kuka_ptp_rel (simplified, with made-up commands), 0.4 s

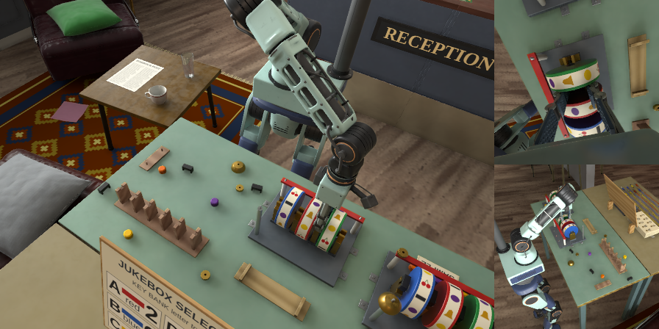R joints 9 52 61 105 -54 58 -11, 431 277 117, -1 1 -100, 100 -8 -1, 41. Torso joints 424. Base. Camera 941 279 855, -59 -27 -76, -46 88 5

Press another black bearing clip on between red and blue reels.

PTP_REL {A1 3.31, A2 -3.67, A3 5.27, A4 -1.01, A5 4.16, A6 5.04, A7 -2.17}
GRIP(52.1)
